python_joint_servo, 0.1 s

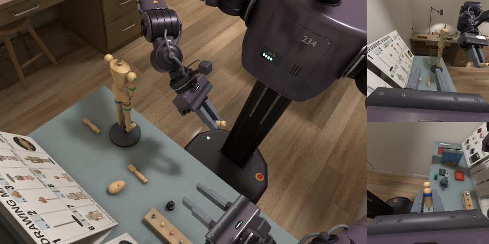R joints 90 66 -87 126 -43 29 61, 383 -38 262, -9 81 -58, 98 19 11, 17. L joints 72 40 -63 72 -60 48 39, 585 50 291, -7 -97 -25, -100 7 0, 33. Torso joints 722. Base. Camera 793 96 827, -51 -28 -81, -63 76 13
right.servo_j([1.565, 1.153, -1.516, 2.207, -0.757, 0.512, 1.056])
right.gripper.move(0.017)
left.servo_j([1.257, 0.694, -1.093, 1.253, -1.051, 0.844, 0.683])
left.gripper.move(0.033)
torso.move(0.722)
base.move(0.000, 0.000, 0.000)

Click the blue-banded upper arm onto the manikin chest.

right.servo_j([1.559, 1.235, -1.483, 2.232, -0.723, 0.591, 1.082])
right.gripper.move(0.000)
left.servo_j([1.258, 0.692, -1.095, 1.249, -1.052, 0.845, 0.683])
